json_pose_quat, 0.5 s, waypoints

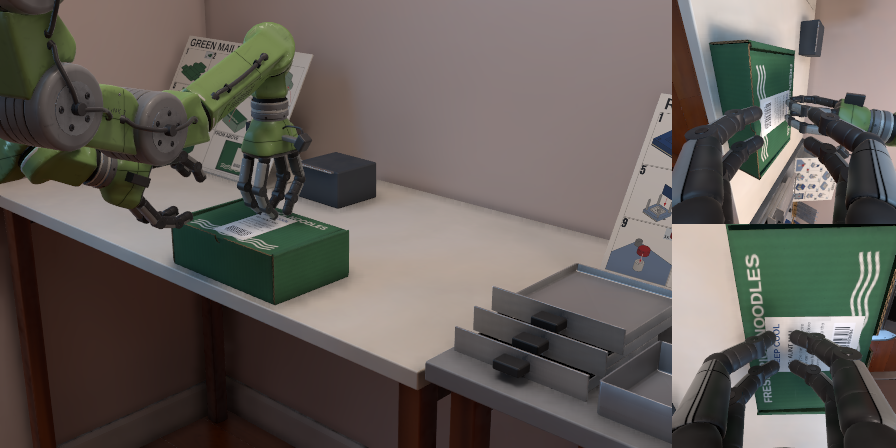R 568 -71 883, 0 1 -100, -100 0 0, 13, tips 18 -15 147, 18 14 147, -18 13 147, -18 -13 147. L 417 -37 932, 89 -1 -45, 45 0 89, 47, tips 19 32 147, 18 -31 147, -18 -31 147, -18 31 147. Base. Camera -427 -1208 1373, 67 67 -33, 70 -71 -1
{"right": {"position": [0.568, -0.071, 0.883], "rotation": [0.003, -0.706, 0.708, 0.001], "gripper": 0.013, "thumb": [0.018, -0.015, 0.147], "index": [0.018, 0.014, 0.147], "middle": [-0.018, 0.013, 0.147], "ring": [-0.018, -0.013, 0.147]}, "left": {"position": [0.417, -0.037, 0.932], "rotation": [0.374, 0.602, 0.600, 0.371], "gripper": 0.047, "thumb": [0.019, 0.032, 0.147], "index": [0.018, -0.031, 0.147], "middle": [-0.018, -0.031, 0.147], "ring": [-0.018, 0.031, 0.147]}, "base": [0.000, 0.000, 0.000]}

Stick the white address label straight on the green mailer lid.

{"right": {"position": [0.538, -0.070, 0.869], "rotation": [0.002, -0.707, 0.708, 0.002], "gripper": 0.010, "thumb": [0.018, -0.013, 0.146], "index": [0.018, 0.013, 0.146], "ring": [-0.018, -0.012, 0.147]}, "left": {"position": [0.420, 0.056, 0.956], "rotation": [0.254, 0.658, 0.661, 0.256], "gripper": 0.052, "thumb": [0.019, 0.034, 0.147], "index": [0.018, -0.034, 0.147], "middle": [-0.018, -0.034, 0.147], "ring": [-0.018, 0.034, 0.147]}}
